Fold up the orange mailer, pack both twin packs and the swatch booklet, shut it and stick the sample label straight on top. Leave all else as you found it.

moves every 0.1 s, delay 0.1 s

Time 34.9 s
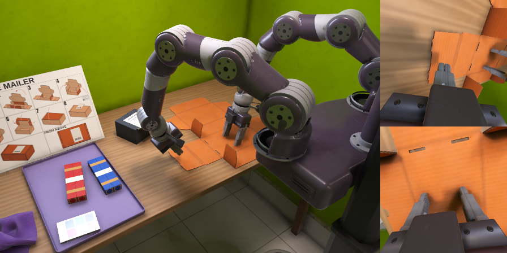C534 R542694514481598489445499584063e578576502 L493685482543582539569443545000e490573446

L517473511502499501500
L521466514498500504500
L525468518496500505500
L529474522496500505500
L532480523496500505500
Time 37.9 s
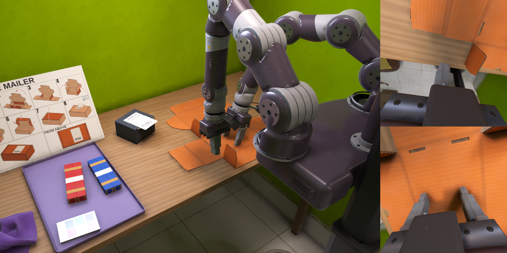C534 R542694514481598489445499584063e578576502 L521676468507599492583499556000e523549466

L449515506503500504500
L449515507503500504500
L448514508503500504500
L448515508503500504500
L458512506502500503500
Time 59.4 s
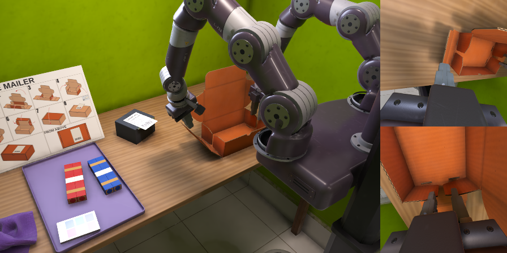C534 R570678535496600506443493582031e591558510 L499660484527590534574458552000e508543448

R502509498 L500532496508499492500
L501513500
L502502501500500500500
hold
hold
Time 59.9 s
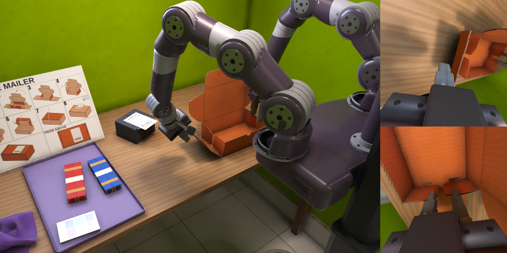C534 R570678535496600506444493582031e591558510 L498671482537583542569445548000e496557445

Le495499501
Le495499501
hold
hold
L501499501
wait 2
L506516511503501497500
L512528520505501494530
L513514518
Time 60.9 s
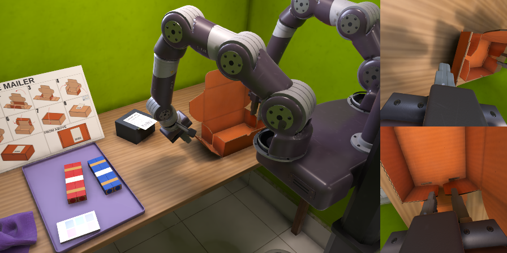C534 R570678535496600506443493582031e591558510 L501675485540581544567442546000e495560447

L513493513501500499540
L517487513501500500530
L521490516500500500522
L526495519499501499500
L529500523498502498500
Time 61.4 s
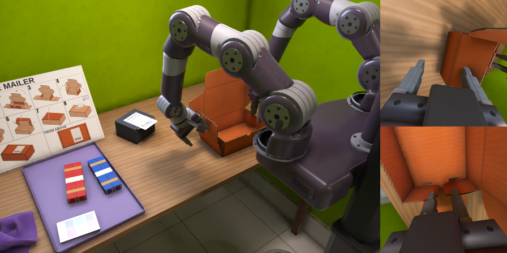C534 R570678535496600506443493582031e591558510 L510673493542579545566440545075e499561453

L528508522497503498500
L525514519495503500497
L526515514488504506500
L528514509482504512480
L522511503480503515500
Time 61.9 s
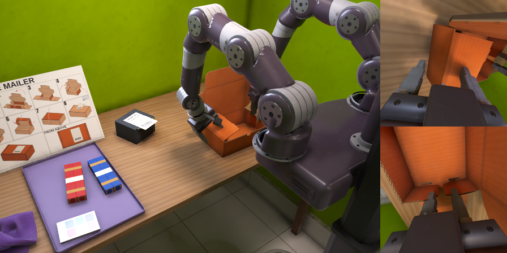C534 R570678535497600506443493582031e591558510 L525679502540586530571450549057e511563466

L513509496480503515500
L507507494481502515500
L505510492480502511491
L502515489476502505500
R502508498 L499518485475502499490
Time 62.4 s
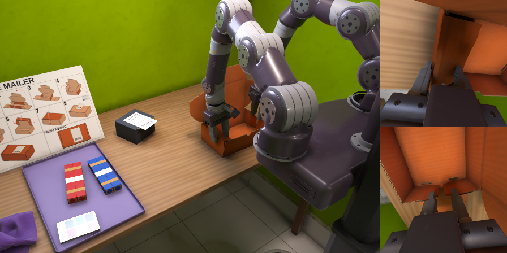C534 R570678535496600506443493582031e591558510 L531684499517598494582489556045e529561477

R502507498 L497515485480501494484
R502506498 L500513487486500492482
L502509490490500494500
L503509490493501496490
L503510491495501499490
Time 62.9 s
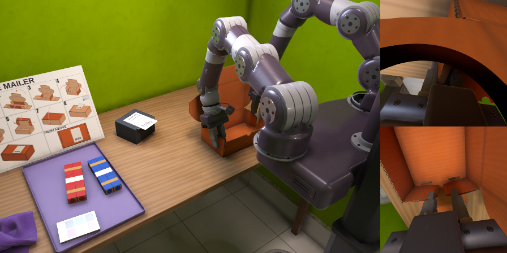C534 R570678535496600505443493582032e591558510 L531688495525591467583498556024e528575482

L502513491495500500490
L502518492494500500500
R500500500500500500500 L500500500500500500500
L499500501500500500500
R500502500
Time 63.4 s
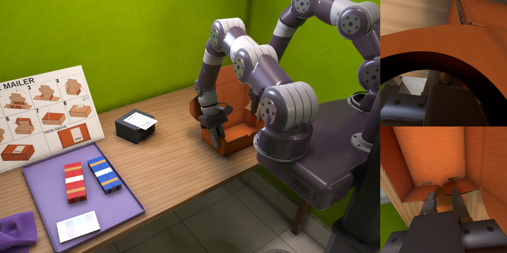C534 R570678535496600506443493582032e591558510 L531688495528590468582494557018e527576481

hold
hold
L500502498
R502504498499500499500 L501510494496500503490
R503507497498500499500 L502519489493501504500
L502523489493501503500
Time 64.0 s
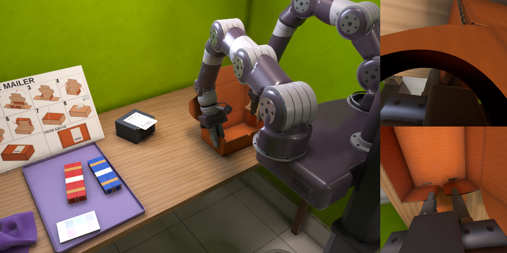C534 R570678536496600506443493582032e591558510 L530688495527590466582496556018e527576482

R499500501500500500500 L499500501500500500500
L500497502502499498504
hold
hold
L500498499501500500500
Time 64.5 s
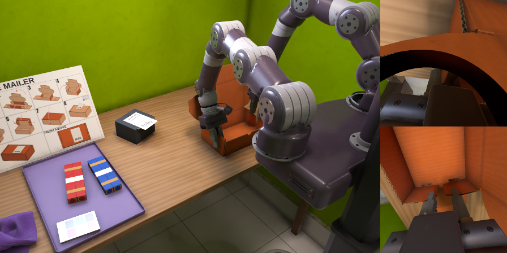C534 R569678536496600506443493582032e591558510 L530689495526589464583499556014e528578482

R502501498 L500499500501500500508
R501503498 L500499500
R501505498
R501506498 L501502499500500500500
R502507498 L501506497499500500500
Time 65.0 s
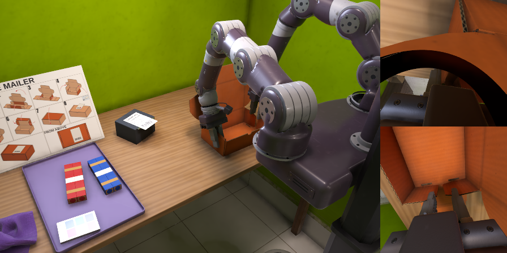C534 R570678536496600506443493582032e591558510 L530689495526590464583499556014e527577482

R502507498 L502509496
L504510495499500499500
L504511495
R502507498 L504510496499500499500
L503509496
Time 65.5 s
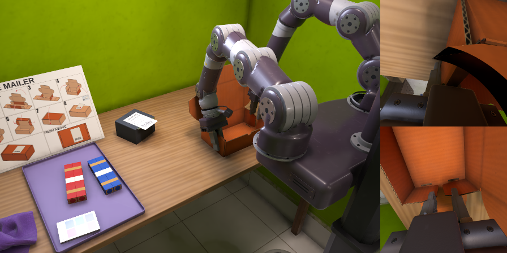C534 R569678536496600506443492582032e591558510 L530692494525589463583500555014e528580483

L503509496
hold
hold
L502508497497499498506
L501508498
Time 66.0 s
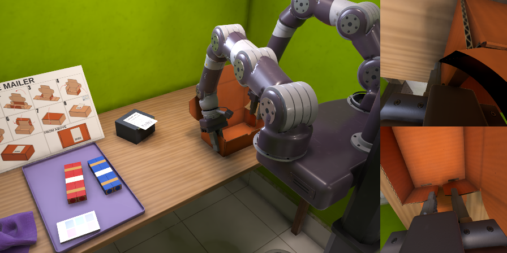C534 R569678536496600507443492582031e591558510 L530693494525590464583500556014e528580483

L501508499
L501508499497499497490
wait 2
L501508498495499496500
L502508496494499494500
hold
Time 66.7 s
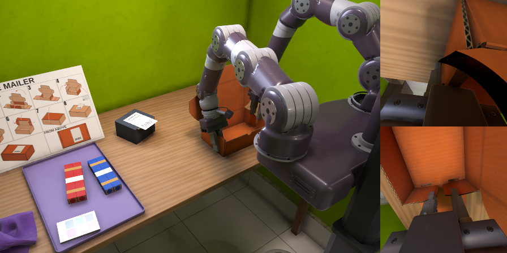C534 R569678536495600507443492582031e591559510 L530693494524590464583500556013e528581483

hold
L503508496
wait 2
L501503498497499497500
L500499499500499499517
L500498499501499500500
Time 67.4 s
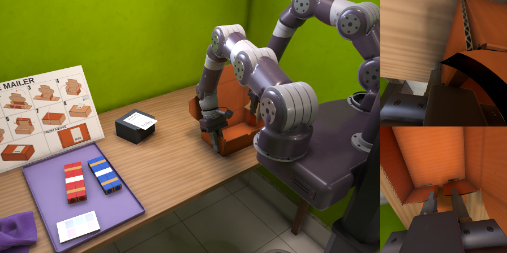C534 R569678536496600507443492582031e591558510 L530693494524590464583500556016e528581483

hold
L501499499499500499500
L501497500500500500500
L501483500504500503500
L502468499509500507500
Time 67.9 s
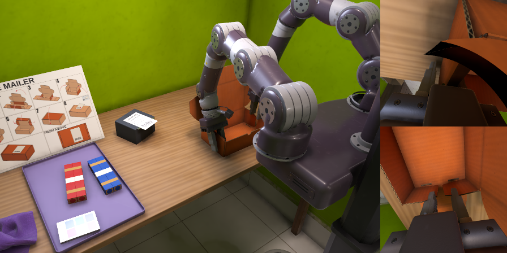C534 R569678536496600506443492582031e591558510 L530691494524591466583499556030e528579482

L501457500513500510500
L498454502515500511500
L498470501510500508500
L500490500
hold
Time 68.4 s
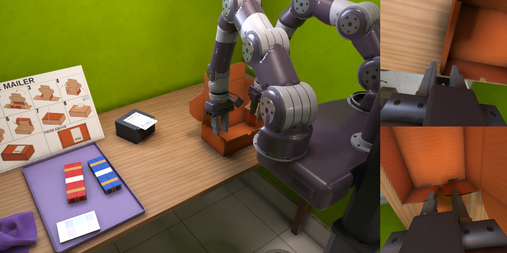C534 R569678536496600507443492582031e591558510 L530672494510599487583499556030e533553474

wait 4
L500500499
hold
hold
hold
R502490498 L505499506504514499508
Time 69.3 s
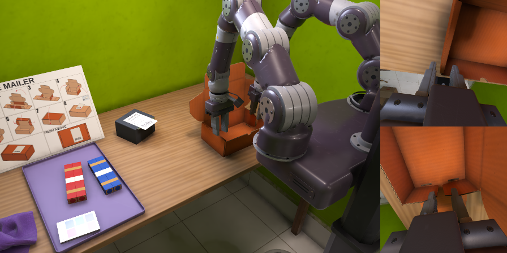C534 R569678536496600506443492582031e591558510 L530673494510599486583499556030e533553474

R505476500498502499487 L509499513508528499516
R514478505498510499500 L511498514509533500500
R525490508497518498473 L512498513509533499508
R530499512497523498500 L512499513509533499500
R529503515497525498500 L511500514510533499508
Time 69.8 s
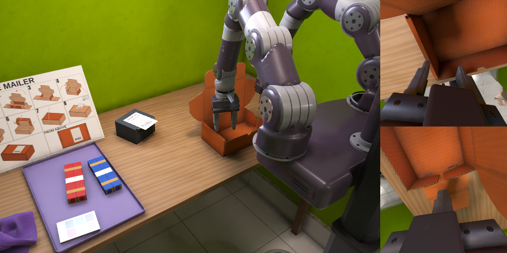C534 R577671539498600503460497591000e596552510 L535672501508600496600492505054e537551474

R526505515498526498500 L511499514510532499500
R524506515499526499500 L511499514510532499508
R522507514500526499500 L511501515509533499500
R520506515500526499500 L511506516509533499500
R518506516500526499500 L510515520509532500500
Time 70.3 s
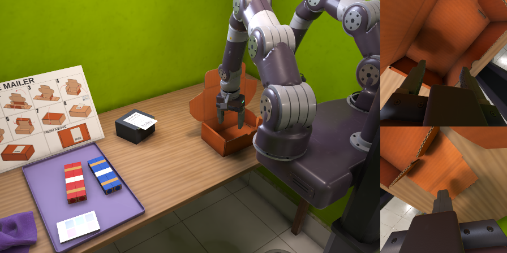C534 R592674547500600500509500600000e605555517 L542673509513599508583494444070e540552475

R517507516500526500500 L509526521508529500500
R517507516501526500500 L506538515505519500500
R518507516501525499500 L502544507503509500500
R518509516501525499500 L501534501
R517512516501526499500 L500520499
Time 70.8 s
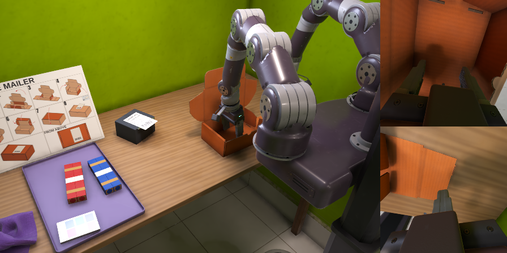C534 R602679556500600499555501583000e612560524 L546691517517598511557499418070e541569482

R517516516501526500500 L500512499
R516517515501523500500 L499509499500500500500
R510511509500514499500
hold
hold
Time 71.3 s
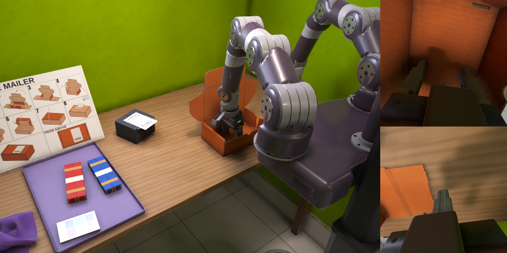C534 R610686563500600499583500556000e618569529 L546695517517598511557499418070e540574483

R499499499501500500500
L500506499
hold
hold
hold
R499499499
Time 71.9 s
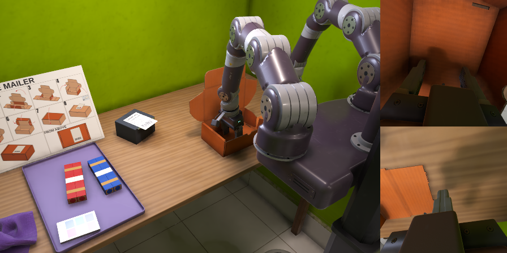C534 R610686563500600500583500556000e618569529 L546695517517598511557499418070e541575483

hold
R499498499
hold
R499499499
hold
R496507496
R490519490 L499507499
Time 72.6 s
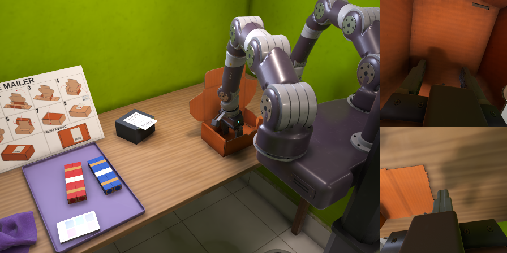C534 R610686563500600500583500556000e617568529 L546695517517598511557499418070e541575483

R490524489500499501500
R495519494
R497510497501500500500
R495503496
R494499496
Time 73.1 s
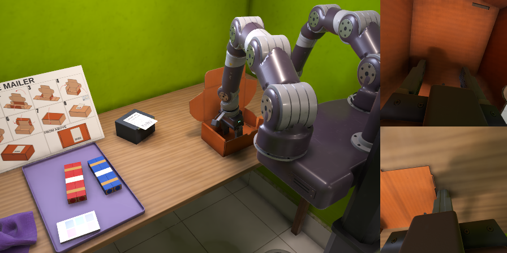C534 R606695559500600500582500557000e614576530 L546695517517598511557499418070e540575483

R496496497499500501500
R498491499498500503500
R497487498496500505500
R496485496492500509500
R494483494488500514500
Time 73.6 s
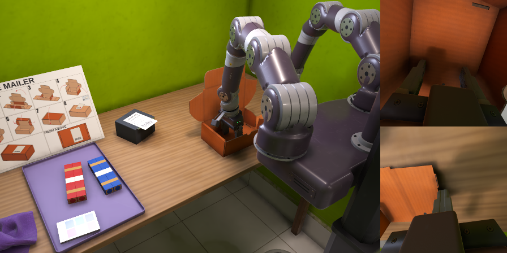C534 R605691558494600496582508557000e615573530 L546695517517598511557499418070e540575483

R491483491486501521500
R488484489486502527500
R487486488488503528500
R487487490493505523500
R486483490497504515500
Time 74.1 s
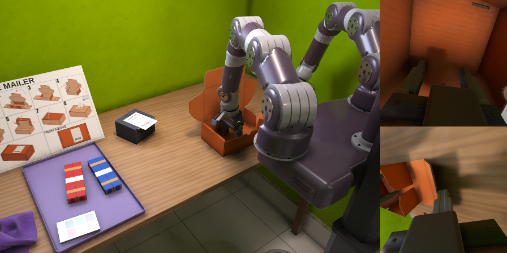C534 R599683555452585478570552548000e628574532 L546695517517598511557499418070e540575483

R484476487498502507500
R486479488 L500507499
R493490493
R498498497499499501500
hold
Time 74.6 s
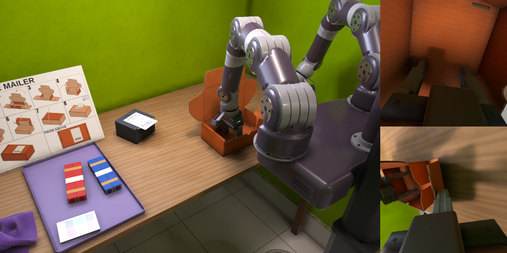C534 R593674551443579478566560546000e629569530 L546695517517598511557499418070e540575483

hold
R493497495500500500530
R487494490499500500540
R483494487499500499540
R480495484500500499538
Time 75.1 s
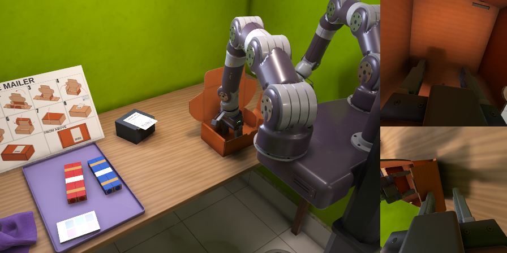C534 R590673548443579477565561545046e627568529 L546695517517598511557499418070e540575483

R475498480499499499500
R471501477498498498500
R472508478498497497500
R476514480499497495497
R480516478503496487500
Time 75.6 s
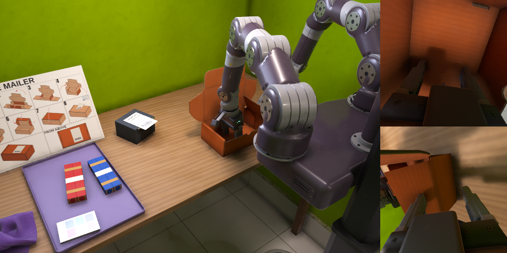C534 R575675538447580473566559545075e616566525 L546695517517598511557499418070e540575483

R485515475507495479481
R495512478510496473500
R505510484513497470500
R508511490509496471491
R511515495501496473500
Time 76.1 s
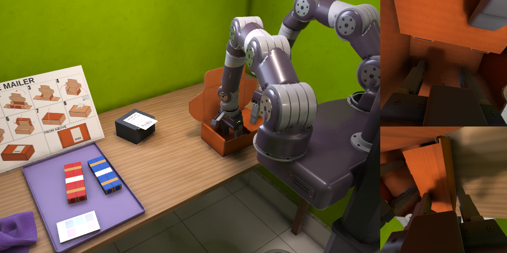C534 R571682528489598482581519555045e596562517 L546695517518598511557499418070e540575483

R515517498494498475485
R516514498490499481500
R513510497489499488487
R511509495491500492500
R512511495494500493490
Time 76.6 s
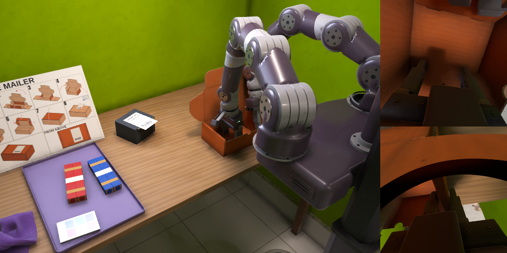C534 R575686526520592467583503556023e586574518 L546695517518598512557499418071e541575483

R511511495497499495490
R510511495499499496490
R510511495500499495490
R510511495500499495491
R509511495500499496491
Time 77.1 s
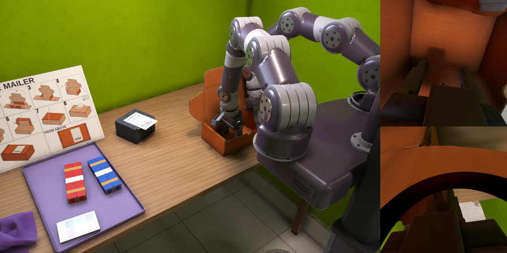C534 R576686526521591463583504556016e586577519 L546695517518598512557499418070e540575483

R509511495501499496492
R509511495501499496492
hold
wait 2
R506505498
R504500500
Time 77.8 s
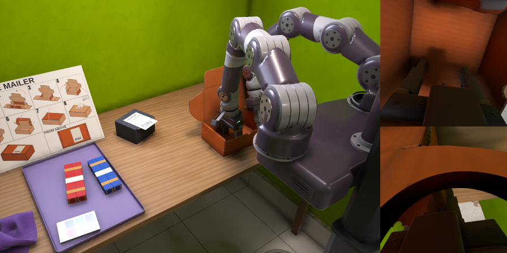C534 R576687527522591464582503557015e586577519 L546695517518598511557499418070e540575483

R503498501
hold
hold
R502499500499499499508
hold
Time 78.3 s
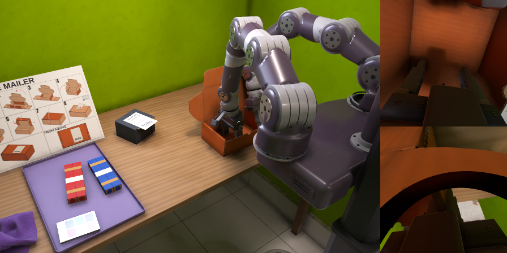C534 R576686527524590464583501556013e586577518 L546695517518598511557499418070e540575483

R502501499
R501505498
R502508497499500499500
R503511496
R503514496499499499500
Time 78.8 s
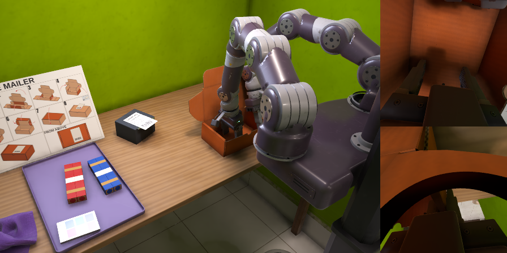C534 R576687526525590463583500556014e586578519 L546695517518598511557499418070e540575483

R503513496498499499500
R503511496498499499508
R503510496
R504509496
R504509495
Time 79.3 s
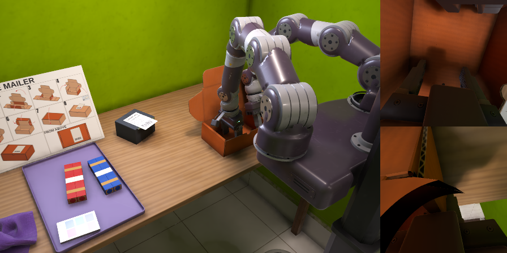C534 R577691526525589463583500556014e585582519 L546695517518598511557499418070e540575483

R504509495
hold
hold
R504508495496499497506
R502508496
R501509498
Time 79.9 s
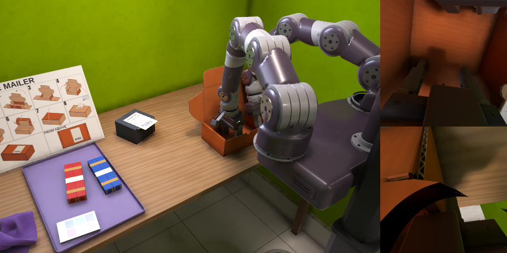C534 R576691526524590464583500556014e585582519 L546695517518598511557499418070e540575483

hold
R501509498496499497490
hold
hold
R501509498495499496500
R501509498494499496500
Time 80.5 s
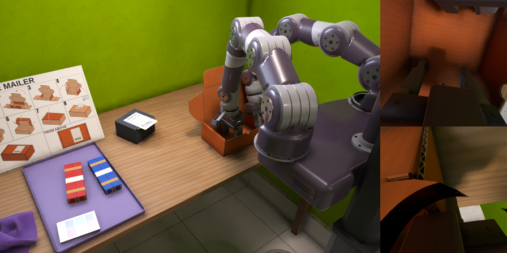C534 R576692526524590464583500556013e585582519 L546695517517598512557500418070e540575483

L500508499
R501508497
hold
Re494516505
Re494516506
Re494516506
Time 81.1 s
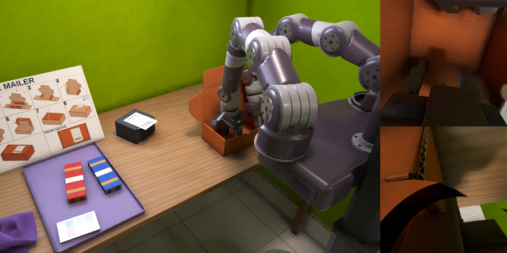C534 R576692526524590464583500556013e585582519 L546695517517598511557500418070e540575483

hold
hold
R501508498495499496500
R501504498498499499500
R500500499501499501517
R500499498501500501500
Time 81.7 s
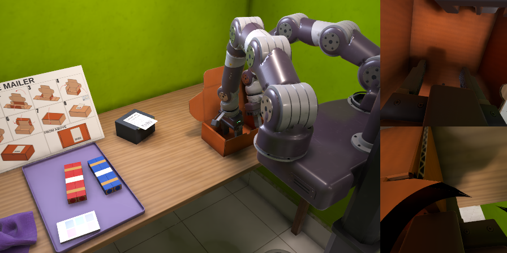C534 R576692526524591465583500556013e585582519 L546695517518598511557499418070e540575483

Re496494503
R500499499500499500500
R500496500501499501500 L500503499
R502480501506500504500 L498483498
R504462501511499509500 L497458496
